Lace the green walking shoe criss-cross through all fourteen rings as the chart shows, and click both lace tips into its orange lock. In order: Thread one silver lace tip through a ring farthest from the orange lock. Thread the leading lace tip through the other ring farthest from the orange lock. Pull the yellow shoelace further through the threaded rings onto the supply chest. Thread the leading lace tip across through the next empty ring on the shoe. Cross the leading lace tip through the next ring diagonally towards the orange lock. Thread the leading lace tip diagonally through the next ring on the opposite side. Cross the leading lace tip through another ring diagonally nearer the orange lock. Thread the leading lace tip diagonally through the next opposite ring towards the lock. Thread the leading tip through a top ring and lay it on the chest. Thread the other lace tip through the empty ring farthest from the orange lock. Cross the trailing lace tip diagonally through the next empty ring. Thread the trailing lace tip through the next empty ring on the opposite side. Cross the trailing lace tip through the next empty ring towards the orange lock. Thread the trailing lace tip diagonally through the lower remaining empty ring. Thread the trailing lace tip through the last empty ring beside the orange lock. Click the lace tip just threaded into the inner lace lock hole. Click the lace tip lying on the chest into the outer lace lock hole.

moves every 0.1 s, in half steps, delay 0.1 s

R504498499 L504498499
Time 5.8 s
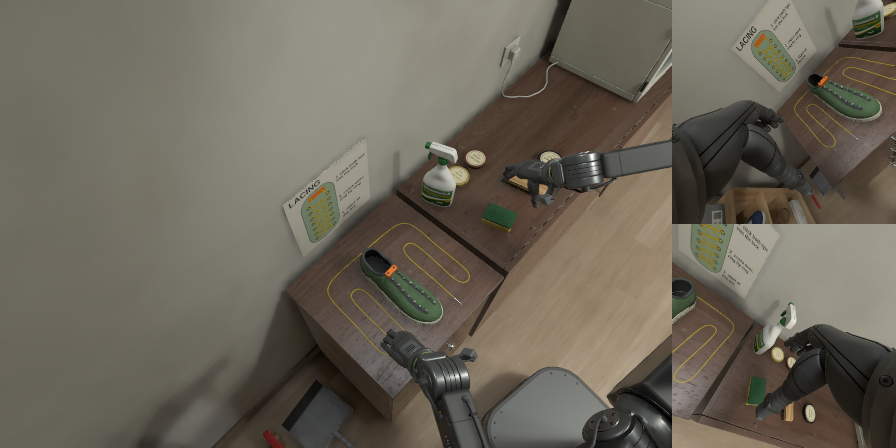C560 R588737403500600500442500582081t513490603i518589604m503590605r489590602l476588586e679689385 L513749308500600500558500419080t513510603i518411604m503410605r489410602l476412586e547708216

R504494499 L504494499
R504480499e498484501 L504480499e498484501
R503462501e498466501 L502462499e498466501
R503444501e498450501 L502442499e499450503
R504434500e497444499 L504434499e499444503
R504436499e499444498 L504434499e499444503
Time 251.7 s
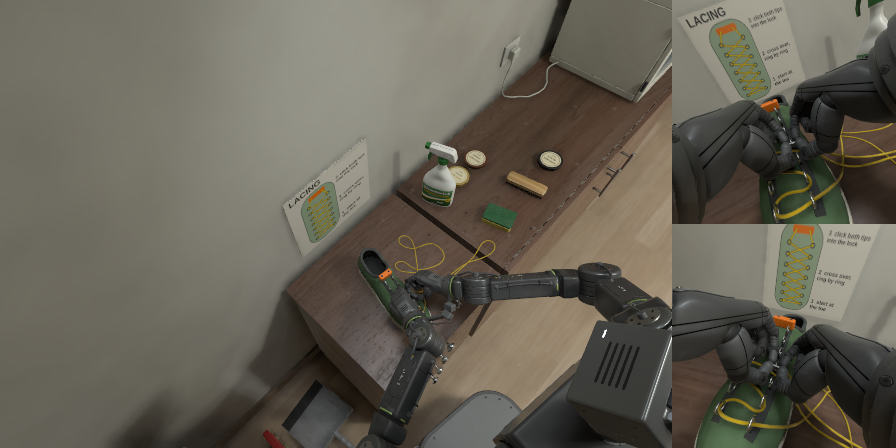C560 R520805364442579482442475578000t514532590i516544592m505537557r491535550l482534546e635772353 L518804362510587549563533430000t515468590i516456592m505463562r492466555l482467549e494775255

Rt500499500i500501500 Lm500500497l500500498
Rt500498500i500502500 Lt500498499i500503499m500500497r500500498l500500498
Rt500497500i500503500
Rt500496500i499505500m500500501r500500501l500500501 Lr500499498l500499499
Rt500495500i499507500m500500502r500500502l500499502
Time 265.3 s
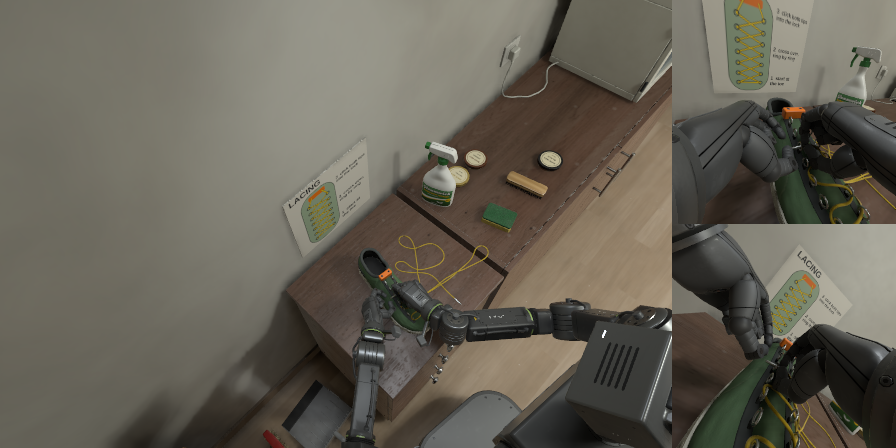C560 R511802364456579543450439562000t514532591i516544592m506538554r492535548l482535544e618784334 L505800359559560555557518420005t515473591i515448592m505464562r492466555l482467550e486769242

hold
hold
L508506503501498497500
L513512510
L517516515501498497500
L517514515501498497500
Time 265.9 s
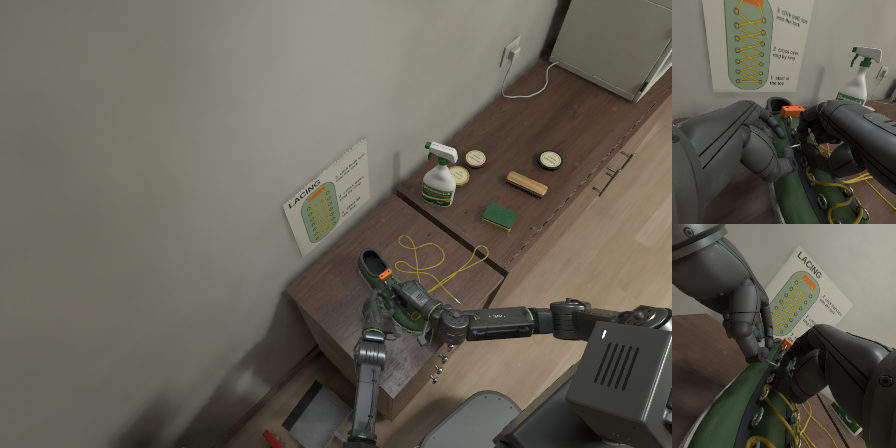C560 R511802364456579542450439562000t514532591i516544592m506538554r492535548l482535544e618784334 L506802360559559555558517420005t515473591i515448592m505464562r492466555l482467550e488771243

L514510509
hold
hold
Lt500498500i500503500
Lt500496500i501505500
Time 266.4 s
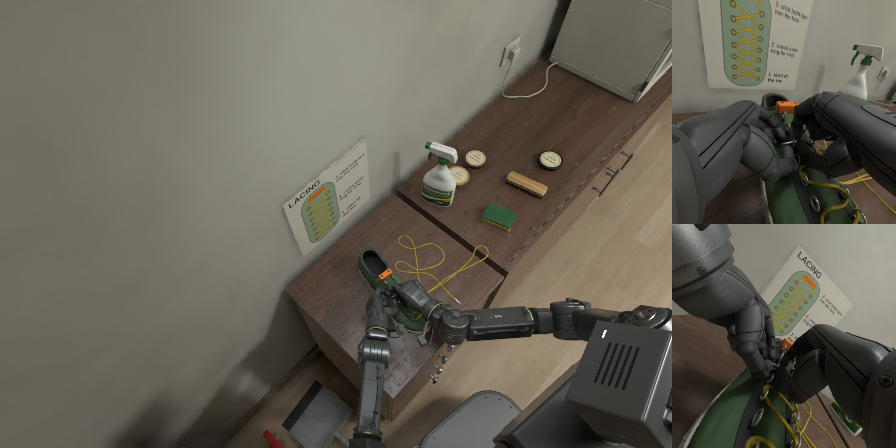C560 R511802364456579542450439562000t514532591i516544592m506538554r492535548l482535544e618784334 L508803361559558556558517421005t515473591i515448592m505464562r492466555l482467550e489773245

Lt500496500
Lt500496500i501505500
Lt500497500i500505500
Lt500497500i500505500
Lt500497500i499500500
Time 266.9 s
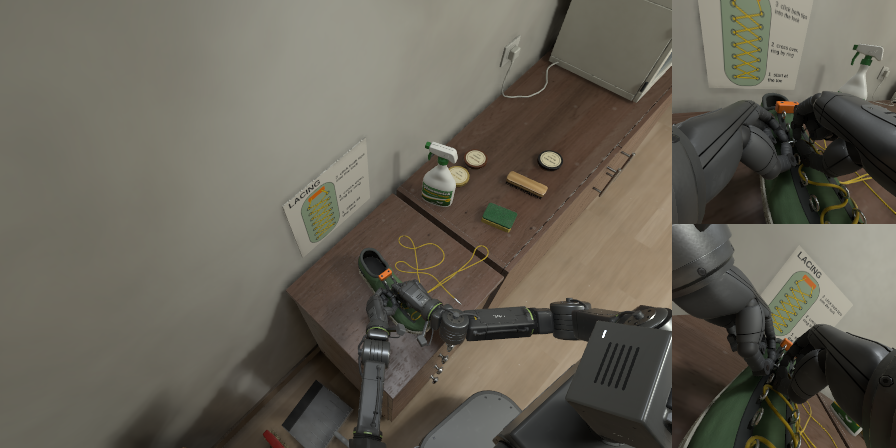C560 R511802364456579542450439562000t514532591i516544592m506538554r492535548l482535544e618784334 L508803361559558556558517421000t515468591i516455592m505463562r492466555l482467550e489773245

Rt500502498i500499498m500500501r500500501l500500501 Lt500500499i500502499
Rt500498499i499504499m500497504r500498503l501499503 Lt500498498i501504497m500500498r500500499l500500499
Rt500495500i499507500m500497506r500500504l501498505 Lm500500497r500500497l501500498
Rt500494501i499508501m500499506r500499503l500499503 Lt500496498i501505497
Rt500496501i499505501r500500502 Lt500497498i500504498m500500497l501500498
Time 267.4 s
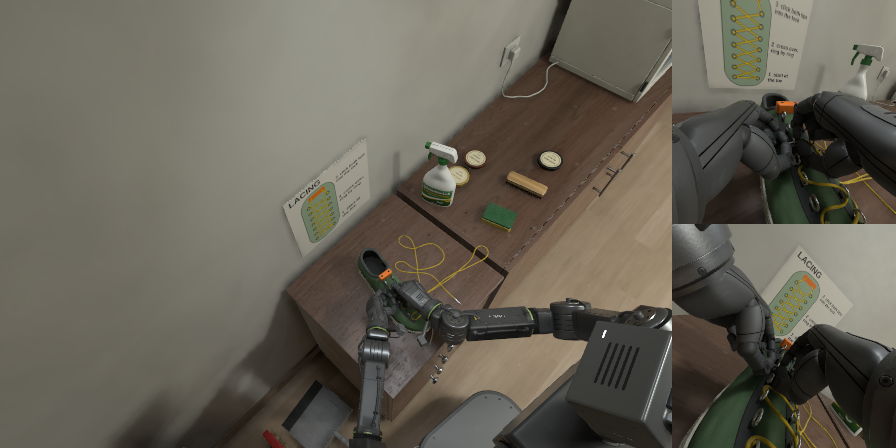C560 R511802364456579542450439562000t514530590i515549591m506535559r492535551l482533548e618784334 L508803361559558556558517421000t515468590i516456592m506463560r492466553l482467548e489773245

Ri500502500m499501503r500500502l500500501 Lt500498499i500503499m500500497r500500498l500500498
Rr500500502
R504496499 Lr500499499l500499499
R509488494503500501500r500500502l500500501 L500498500498502505500
R515480490503500503500 L498496501494506513500
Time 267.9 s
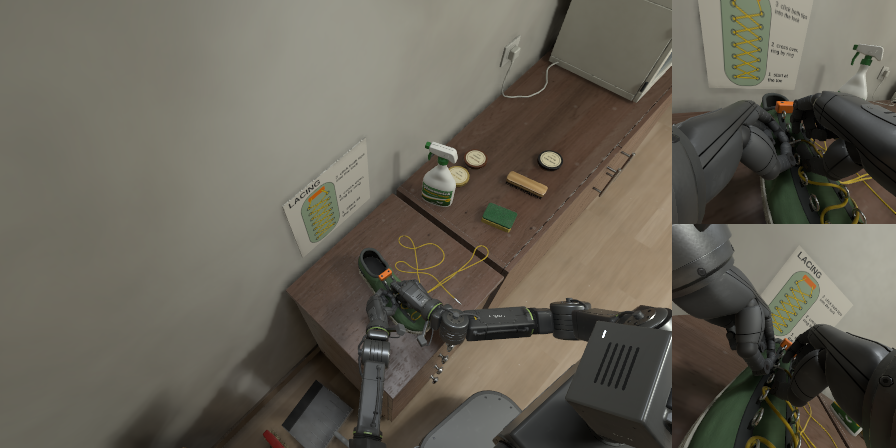C560 R511802364456579542450439562005t514527591i515552592m505536562r492534554l482533549e618784334 L508803361559558556558517421000t515468590i516456592m506463557r492466551l482467546e489773245

R518476491507500506500 L497496499489510521500
R517478493512500508500 L496494500485512527500
R514482497515502511500 L497494499485514532500
R512484497515500511500r500499500 L496492500483516533500
R512486497515500511500 L496492500481516533500
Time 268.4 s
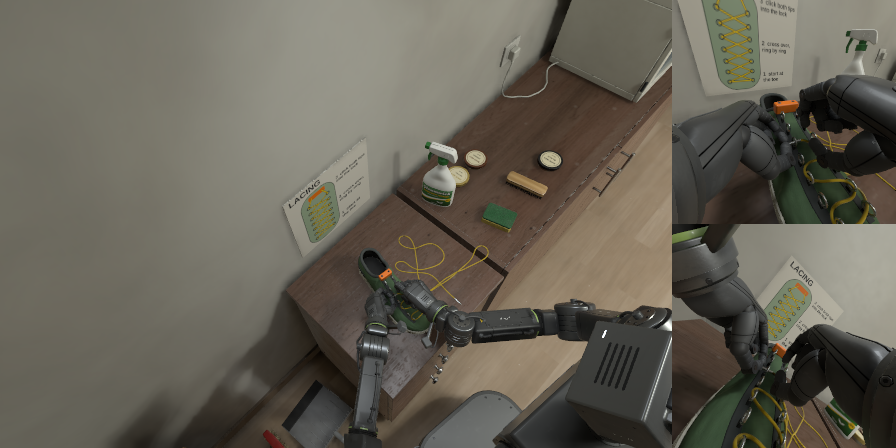C560 R514797363453574548453433558005t514527591i515552592m505536562r492534555l482533550e622785333 L507803361552571547550519415000t515468590i516456592m506463557r492466551l482466546e485768248

R512486497514500509500 L496490500478516532500e469460529
R510492498509500507500 L496490500478516532500e472462532
L496490500477514530500e474464534
R504498499 L491490499482512526500
L489490500486508520500
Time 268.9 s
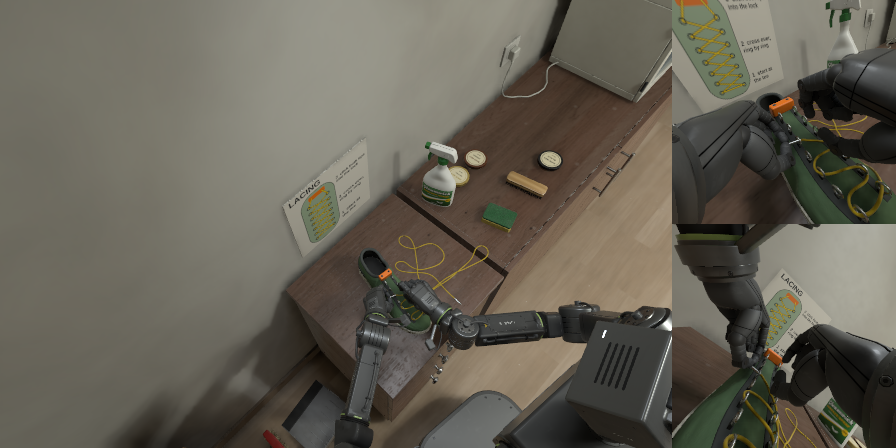C560 R515795363449568553457427553005t514527591i515552592m505536562r492533555l482533550e624785333 L505802361539587531536516408000t515468590i516456592m506463557r492466551l482466546e480761253

L491492499492506512500
hold
hold
hold
hold
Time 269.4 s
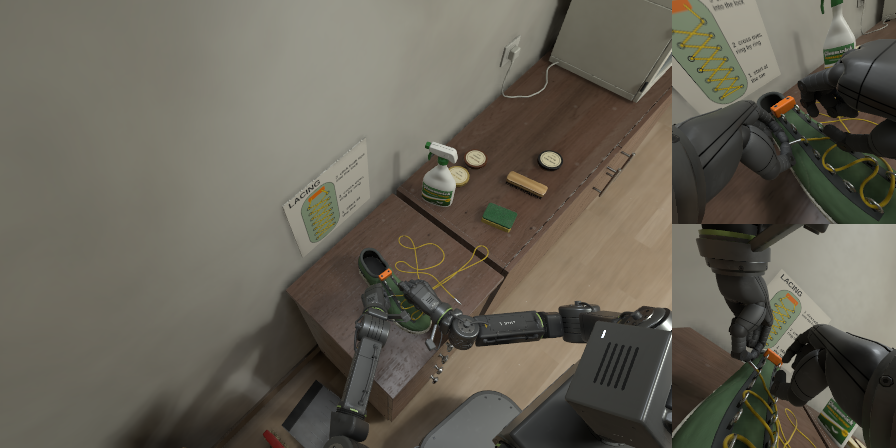C560 R515795363449568553457427553005t514527591i515552592m505536562r492533555l482533550e624785333 L504802361533591525532514406000t515468590i516456592m506463557r492466551l482466546e479759255

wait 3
R503500501
hold
hold
R502498499
hold
hold
R502480499501500502500 L496498500
R500466500497498503500 L490498502503500501500
R498468505488494509500 L485496500
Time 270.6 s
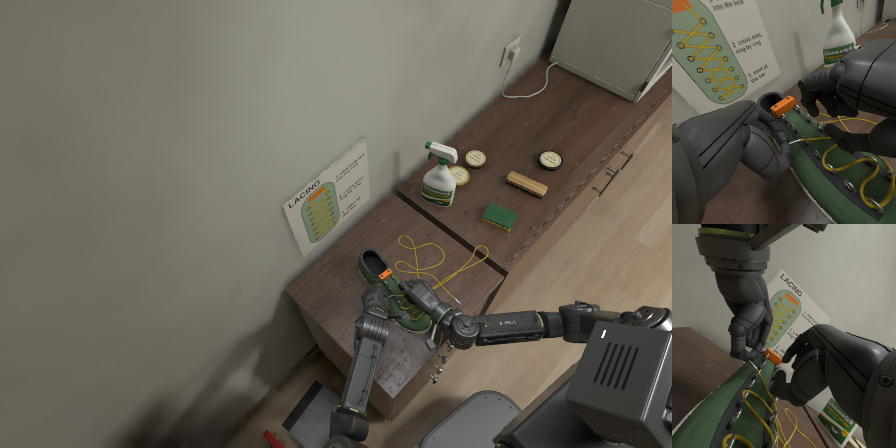C560 R515794363449568553457427552005t514527591i515552592m505536562r492533555l482533550e624785333 L503802361534591525532514406000t515468590i516456592m506463557r492466551l482466546e478759255

R495482509480488514500 L484494498
R492496512475486518500 L485490495501494502500
R490502513471484520500 L487488494501488502500
R490504513469482521500e511488523 L492486490501480502500
R490506513469482521500e511488523 L493486488500472504500
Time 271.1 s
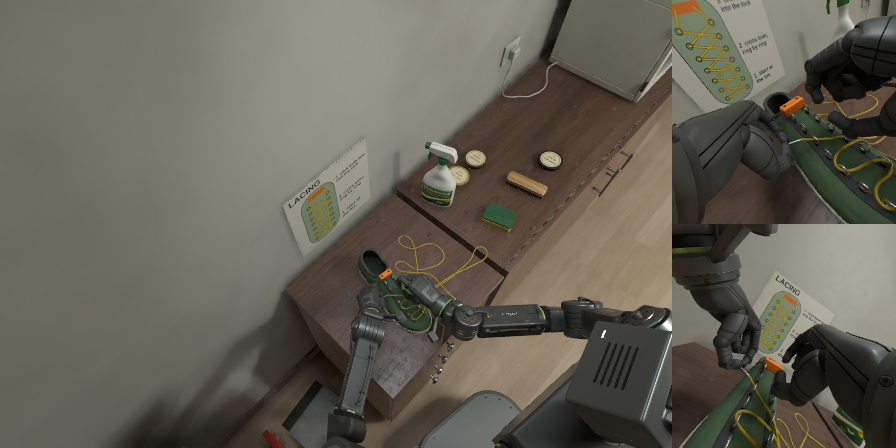C560 R513792364438569538460431560005t514527591i515552592m505536562r492533555l482533550e626784336 L500800361532591527535515408000t515468590i516456592m506463557r492466551l482466546e478759253

R490506513469482521500e510488520 L494484485501466504500
R491508514471484520500e508492514 L496484484502462506500
R492506512475486518500 L497484486501466504500
R495506509480488514500 L496488489501472504500t501497499
R498502505487492510500 Li501503498r500500499
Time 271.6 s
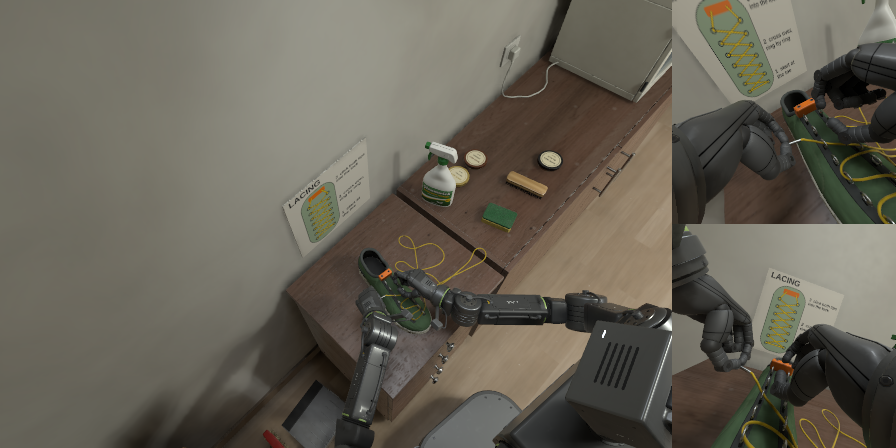C560 R510793366425564517461438568005t514527591i515552592m505536562r492533555l482533550e627782339 L498797358522591534555517418000t514468590i516456592m506463557r492466551l482466546e482764251

Ll500500499
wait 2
L504498499
Ll500500501
hold
R499498496
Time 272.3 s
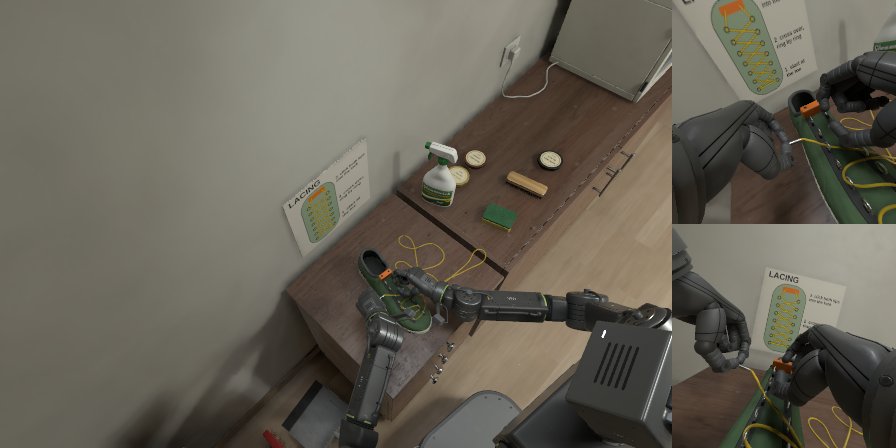C560 R510793367423563512461440570005t514527591i515552592m505536562r492533555l482533550e628782339 L498797358520591535559518421000t515468591i516456592m506463557r492466550l482466546e482765251

R490500485
R478504472
R466508462502498499500
R459512460
R461516472
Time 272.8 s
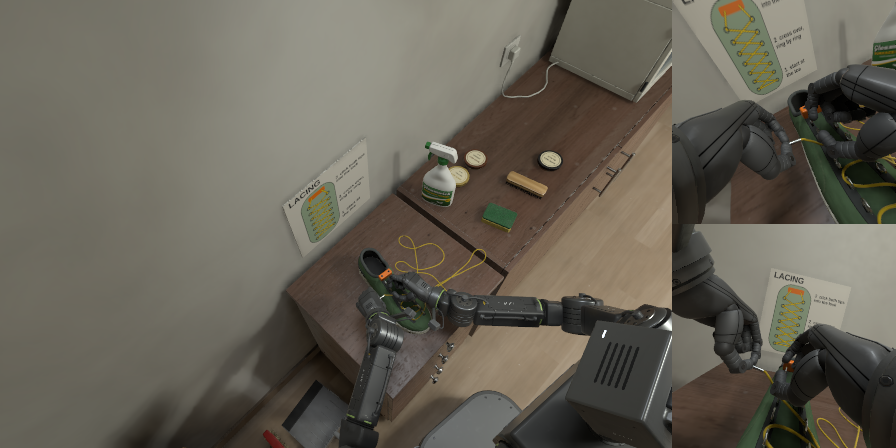C560 R505795362423563512461439569005t514527591i515552592m505536562r492533555l482533550e623784336 L498797358520591535559518421000t515468591i516456592m506463557r492466550l482466546e482765251

R468518485
R481512495
L502498499
hold
Rt500502500i500497500
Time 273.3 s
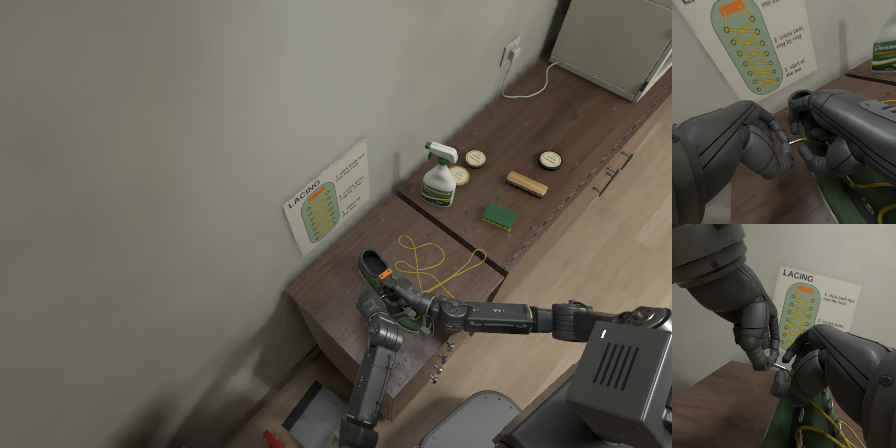C560 R500797360423563512461439569004t514527591i515552592m505536562r492533555l482533550e618785333 L498797358520591535559518421000t515468591i516456592m506463557r492466550l482466546e482765251

Rt500505500i500495500
hold
Rt500504500i500495500
Rt500503500i501495500
Rt500503500i501495500
Rt500503499i501496499 Lt501498499i500502499
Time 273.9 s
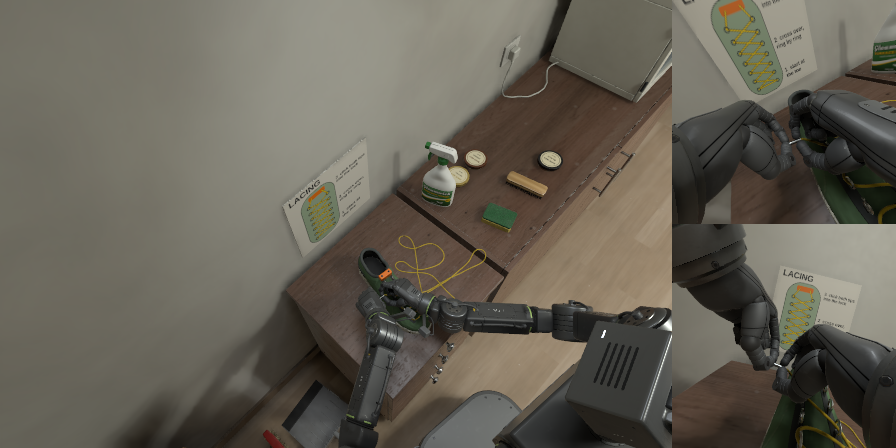C560 R500797360423563512461439569000t514532591i516546592m505536562r492533555l482533550e618785333 L498797358520591535559518421000t515468591i516456592m506463557r492466550l482466546e482765251

Rt500501498 Lt500499500i500501500
Rt501504497i501495497m500500498r500501498l501500499 Lt500501500i500499500
Rm501500497r500500497l501500498 Lt500502500i500498500
Lt500503500i500497500
Rt501503499i500496498m500500497r500500498l500500498 Lt500503500i500497500
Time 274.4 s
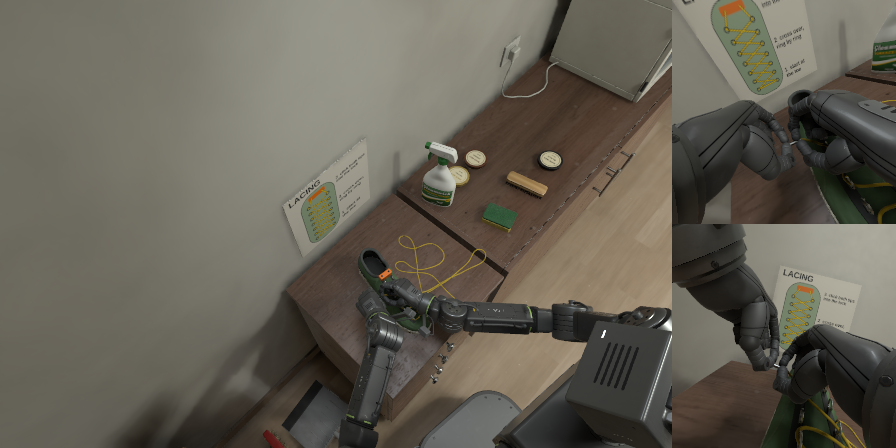C560 R500797360423563512461439569000t514533590i517544592m505536560r492534553l482533548e618785333 L498797358520591535559518421000t515470591i516455592m506463557r492466550l482466546e482765251

Ri500497498r500500498l500500498 Lt500505500i500493500m500500501r500500501
Lt500503500i499494500m500500503r500500502l500500501
Rm500501499r500501499 Lt500501500m500500504r500501504
Lm500500504l500500502
hold
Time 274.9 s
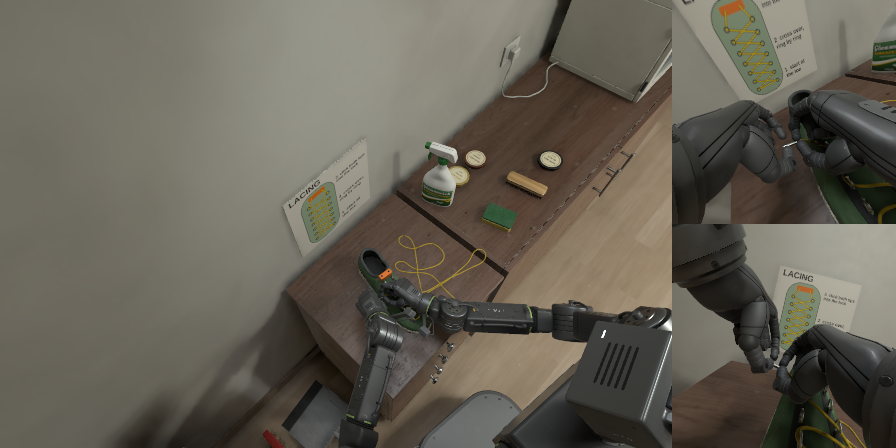C560 R500797360423563512461439569000t514533591i516544592m505537557r492534551l482533546e618785333 L498797358520591535559518421005t515473591i515448592m506464561r492467554l482466548e482765251

Lm500500502r500500502l501501503
hold
Ll500500501
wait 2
L495484487501498502500
R502496499 L491470476503496501500
R504478500505498502500e502492516 L498454462510492503500
R506456504510498505500 L512446454517488504500
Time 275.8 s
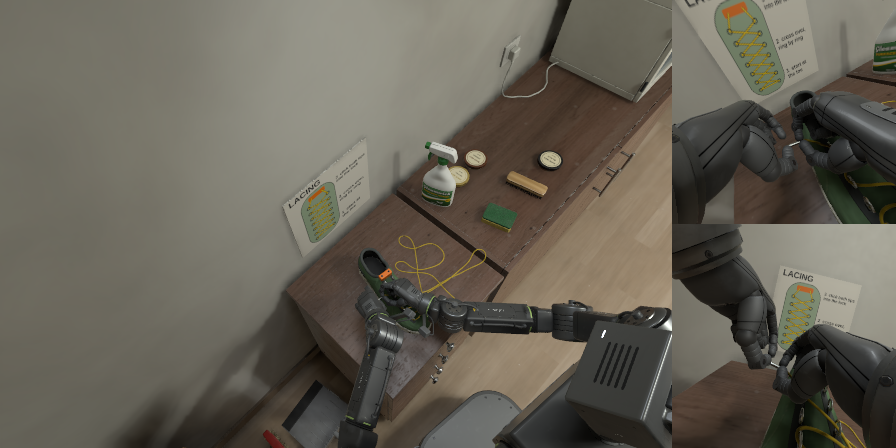C560 R500797360423563512461439569000t514533591i516544592m505537557r492534551l482533546e619784334 L497794356519591536560519422004t515473591i515448592m506464562r492467556l482467550e481764248

R509430507517496506500 L524444456519486505500
R510408509520494507500 L524452463519486505500
R510388509521494511500e509474550 L518466476512490504500
R506374509520492514500 L509482486
R502362506519492516500
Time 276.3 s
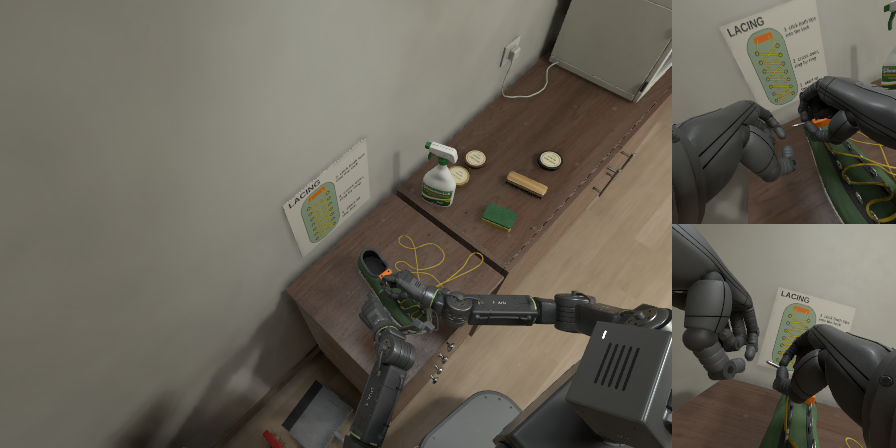C560 R502781362420558516462430560000t515532591i516544592m505537557r492534551l482533546e621780342 L500785349513587548565529430004t515473591i515448592m506464562r492467556l482467550e482766241

R498354507517492517500
R498350505517492517500e483454560
R498350505517492517500e480448564
R499350503517490517500 Le497496503
R498350505517490517500
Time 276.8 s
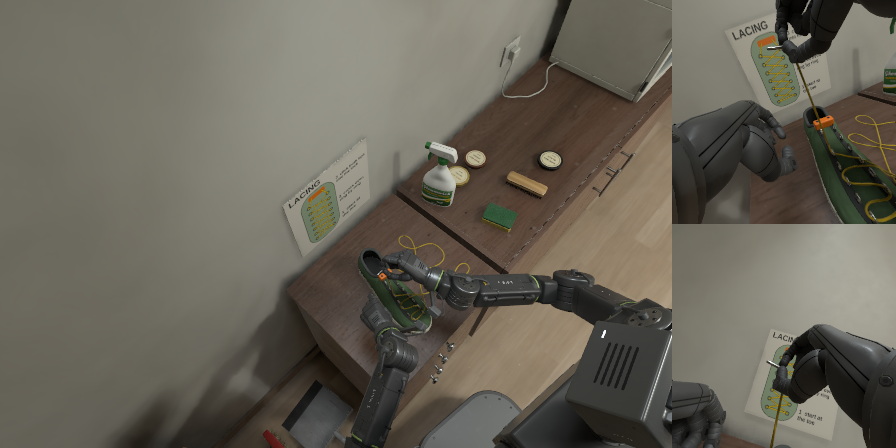C560 R501751364413546518467419548000t515532591i516544592m505537557r492534551l482533546e618771354 L500784348512587548565529430004t515473591i515448592m506464562r492467556l482467550e482766241

R497350503515490516500
R497348503515492516500
R498348501512494515500t499503498e467424554
R498348501511494511500
R499348498507496508500
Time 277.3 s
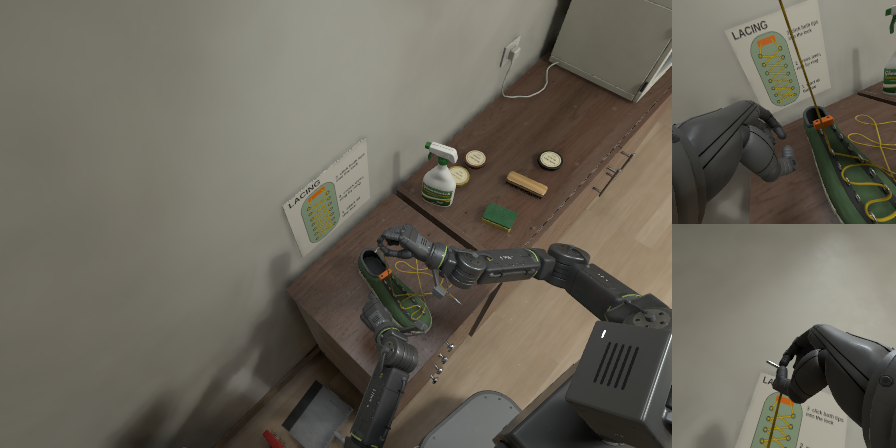C560 R500724364408536517473412539000t515532591i516544592m505537557r492534551l482533546e613761363 L500784348512587548565529430004t515473591i515448592m506464562r492467556l482467550e482765241

R499346496
R499346492501498502500e456390541
R498346490497500499500e456382535
R498346490497500497500e457374528
R497346488494502496500e457376517
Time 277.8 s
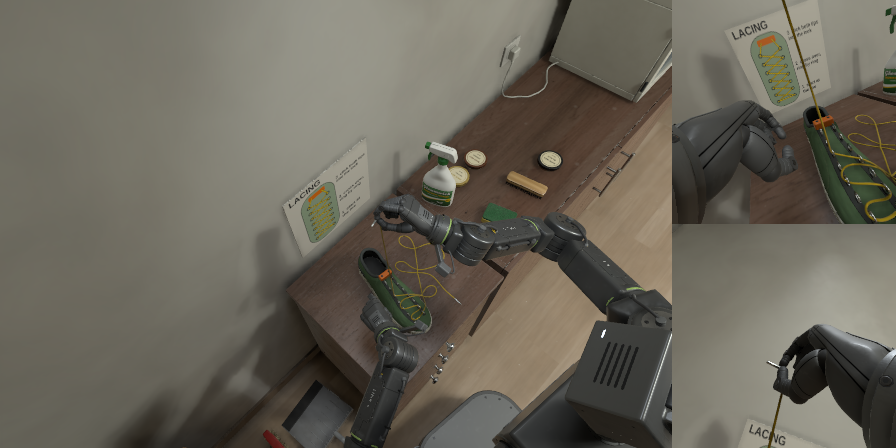C560 R498690364407533517474410536000t514532590i516544592m505537557r492534551l482533546e603735373 L500784348512587548565529430004t515473591i515448592m506464562r492467556l482467550e482765241

R499346487494502496500e458374508
R499346487494502496500e461374500
R499352487496502495500t501504498
R500356489496502495500i500496498m500500499r499500499l500501499
R501368491496500495500t501505498m500500498r499501498
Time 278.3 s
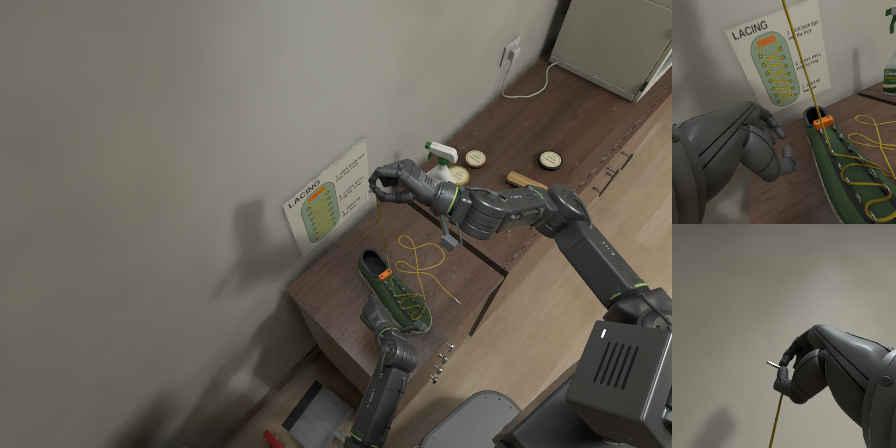C560 R497660362409537516471413540000t514532590i516544592m505537557r492534551l482533546e595709373 L500784348512587548565529430004t515473591i515448592m506464562r492467556l482467550e482765241

R501378491495500498500
R500392494495502498500i501495497m500500498l500500499
R500402494l500500499e484422470
R500410494497502499500r500500499
R502416493497502499500
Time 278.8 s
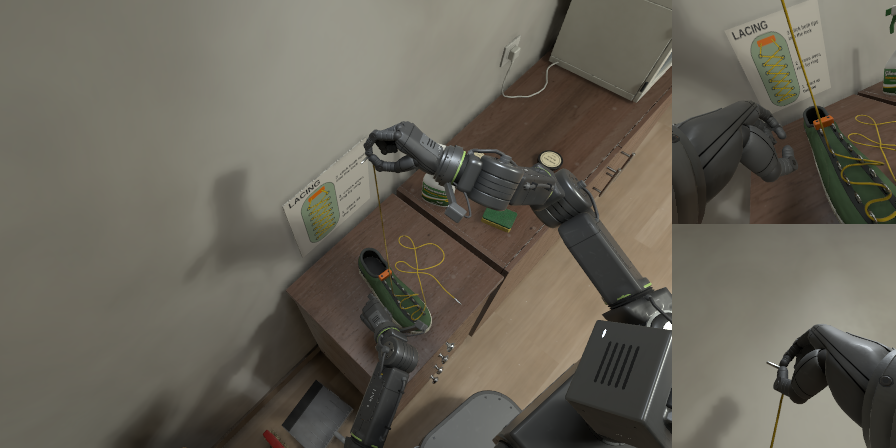C560 R496637361410540515469415543000t514533591i516544592m505537555r491535549l482534544e591692368 L500784348512587548565529430004t515473591i515448592m506464562r492467556l482467550e482765241

R502424493
R502434495497502499500
R503454497
R504474499
Rt501503498i501497498
